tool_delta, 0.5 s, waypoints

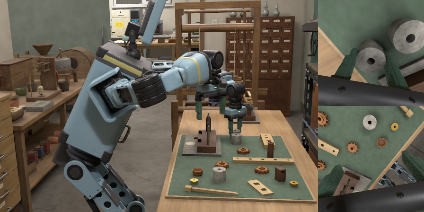R 189 407 1513, 0 100 1, -80 1 -60, 110. L 365 618 1953, 0 100 0, -79 0 -61, 49. Base. Camera 671, -1 24 97, 100 3 0

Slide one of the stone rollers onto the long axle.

R500500500500500500500 L498526420500500500490 B500500500
